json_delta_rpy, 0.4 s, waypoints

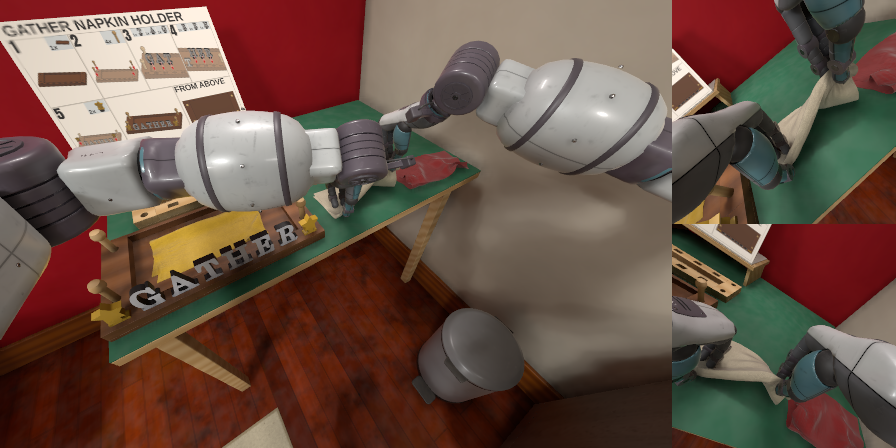R 749 -279 96, 0 0 -100, 97 26 0, 0, tips 21 49 154, 30 67 155, 6 63 154. L 696 -141 21, 0 0 -100, -99 -12 0, 19, tips 22 -37 153, 30 -76 155, 6 -77 154. Base. Camera 257 -18 458, 65 -15 -75, -23 -97 0

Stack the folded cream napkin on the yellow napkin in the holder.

{"right": {"position": {"x": 0.3, "y": -0.1, "z": 0.0}, "thumb": {"thumb_x": 0.8, "thumb_y": 17.1, "thumb_z": -5.6}, "index": {"index_x": -0.7, "index_y": -10.7, "index_z": -3.9}, "middle": {"middle_x": -0.6, "middle_y": -4.2, "middle_z": -2.0}}, "left": {"position": {"x": 4.7, "y": 0.2, "z": -0.7}, "rotation": {"roll": 0.0, "pitch": 0.0, "yaw": 0.2}, "grip": 0.03, "thumb": {"thumb_x": -0.7, "thumb_y": -7.1, "thumb_z": 0.1}, "index": {"index_x": 0.0, "index_y": 9.9, "index_z": -0.4}, "middle": {"middle_x": 0.0, "middle_y": 8.2, "middle_z": 0.1}}, "base": {"forward": -0.1, "left": 0.1, "turn_left": 0.0}}
